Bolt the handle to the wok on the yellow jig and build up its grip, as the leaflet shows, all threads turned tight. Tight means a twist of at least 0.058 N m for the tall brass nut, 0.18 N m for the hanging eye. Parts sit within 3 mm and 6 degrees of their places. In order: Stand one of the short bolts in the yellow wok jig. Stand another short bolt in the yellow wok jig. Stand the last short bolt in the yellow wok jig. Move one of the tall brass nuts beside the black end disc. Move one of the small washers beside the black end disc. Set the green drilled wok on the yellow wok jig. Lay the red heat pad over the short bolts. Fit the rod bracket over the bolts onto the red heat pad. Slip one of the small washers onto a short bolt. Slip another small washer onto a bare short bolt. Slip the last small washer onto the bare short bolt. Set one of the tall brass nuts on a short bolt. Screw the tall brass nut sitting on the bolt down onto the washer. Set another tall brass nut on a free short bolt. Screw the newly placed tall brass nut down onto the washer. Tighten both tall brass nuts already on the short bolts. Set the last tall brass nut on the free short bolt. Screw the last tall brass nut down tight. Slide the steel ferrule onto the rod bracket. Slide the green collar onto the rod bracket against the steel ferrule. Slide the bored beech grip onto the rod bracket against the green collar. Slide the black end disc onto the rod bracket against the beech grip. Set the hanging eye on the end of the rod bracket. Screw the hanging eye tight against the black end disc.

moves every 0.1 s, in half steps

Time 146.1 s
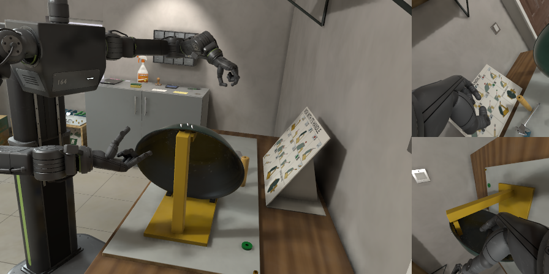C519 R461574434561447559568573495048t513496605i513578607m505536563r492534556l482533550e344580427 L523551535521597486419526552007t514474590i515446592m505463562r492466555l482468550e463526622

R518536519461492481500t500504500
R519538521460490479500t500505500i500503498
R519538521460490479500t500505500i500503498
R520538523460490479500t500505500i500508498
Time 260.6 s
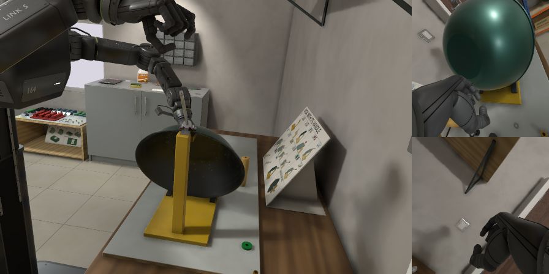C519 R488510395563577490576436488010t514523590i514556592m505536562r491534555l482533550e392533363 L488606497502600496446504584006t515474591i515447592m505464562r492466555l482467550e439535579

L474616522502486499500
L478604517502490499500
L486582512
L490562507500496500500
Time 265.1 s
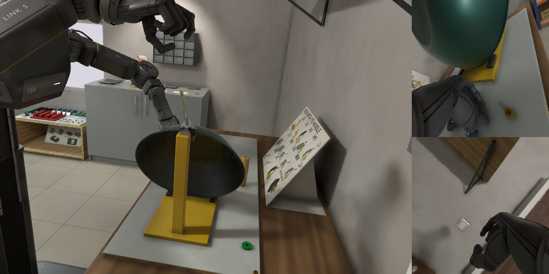C519 R488510395563577490576436488010t514523590i514556592m505536562r491534555l482533550e392533363 L484635500503600496441505581001t514471591i515451593m505464562r492466555l482467550e437553575

Lt500497497i500505497m500500498r500499498l501500498
Lm501500497r500500497
L498500501t501495497i501505497
Lt501495498i501505498m500500497r500500498l500500498
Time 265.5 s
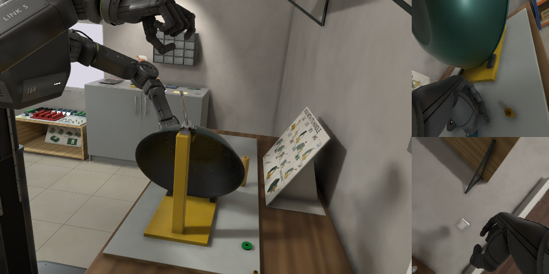C519 R488510395563577490576436488010t514523590i514556592m505536562r491534555l482533550e392533363 L484635500503600496441505581001t514472590i515452592m506464560r492466553l482467548e437553575

Lm500500497r500500498l500500498
Lr500500498
Lm500500497r500500498l500500498
L498496501
L498478501
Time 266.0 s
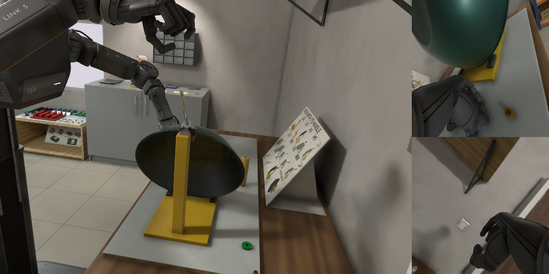C519 R488510395563577490576436488010t514523590i514556592m505536562r491534555l482533550e392533363 L484635500503600496441505581001t515472590i515452592m505464556r492466550l482467545e437553575

L497454499500498500500t500495498m500499499r499499499l500499499
L498420494t500496499i501504498
L498394489500496500500t500497499m500499501l500499500
L498374482500494500500r500500501l500500501
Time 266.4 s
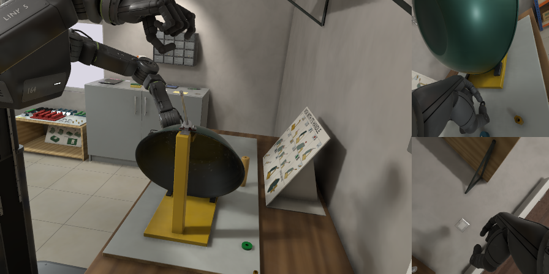C519 R488510395563577490576436488010t514523590i514556592m505536562r491534555l482533550e392533363 L484624499503600496440505580002t515472591i516452592m505463555r491465549l482466544e436548578

L498364479500492500500m500500502
L501360476500490500500t500496498e512436507
L501360476500490500500
L501360476500492500500t500495498i500504498m500500499r500499500
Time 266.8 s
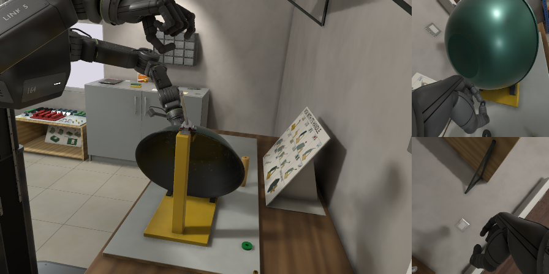C519 R488510395563577490576436488010t514523590i514556592m505536562r491534555l482533550e392533363 L484601495504600497436505576002t514472591i516452592m505463557r492466550l482466545e438537581

L499360477500492500500i500505497r500499499l501500499
L499360474500490500500m500500498
L501362468500488500500e519440478
L505370453498482501500r500500499e528438455
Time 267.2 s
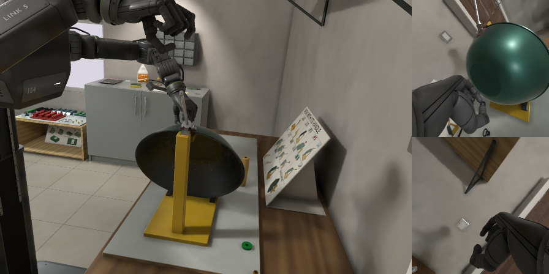C519 R488510395563577490576436488010t514523590i514556592m505536562r491534555l482533550e392533363 L485577491504600497431505573002t514472591i515452592m505463555r492465549l482466544e440528579

L509380434498476501500t501496498i501503498
L513400412501468502500m500500501r500500501
L518414394500460500500l500500501
L518434382500454500500i500503499m500500502e545452362
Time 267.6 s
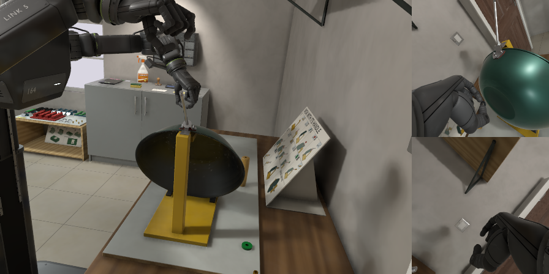C519 R488510395563577490576436488010t514523590i514556592m505536562r491534555l482533550e392533363 L487559478503600498420504560002t515472591i516452592m505463555r492465550l482466545e446518566

L513448376499452498500e531434352
L505468374499452498500e515420341
L499486376501452497500i501504498e497420336
L493504382501452497500t500495498i501505498e487444336
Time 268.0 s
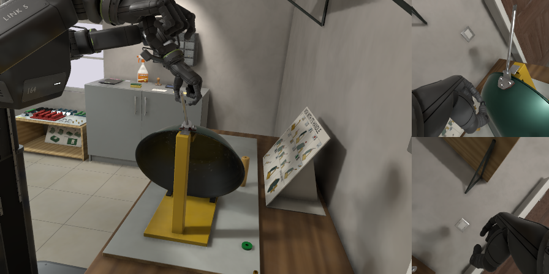C519 R488510395563577490576436488010t514523590i514556592m505536562r491534555l482533550e392533363 L489553459503600498408504539002t515471591i515452592m505463557r492465550l482466545e450506540

L491518393501456497500i501505497m500500499r500500499e477466347
L492532423499468498500m500500498l500500499e481490388
L493538457499482498500e488506431
L497530485r500500499
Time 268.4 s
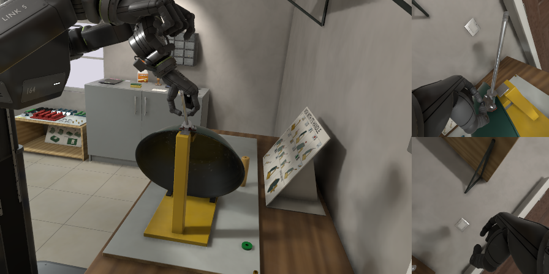C519 R488510394563577490576436488010t514523590i514556592m505536562r491534555l482533550e392533363 L488556442504600500401504516002t514472591i515452592m506463555r492465549l482466545e447502519

Lt501496498i501504498
Lm500500501r500500501l500500501
L497500502t500496498
Li500503498m500500502
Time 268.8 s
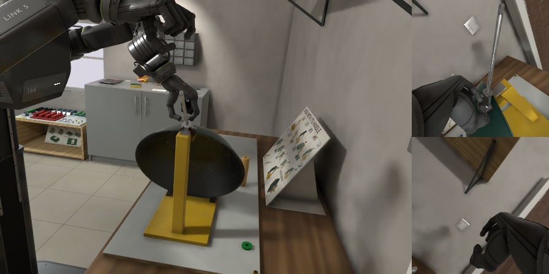C519 R488510395563577490576436488010t514523590i514556592m505536562r491534555l482533550e392533363 L488559441504600500401504514002t515472591i516452592m506463555r492465549l482466545e447503518

hold
hold
hold
hold
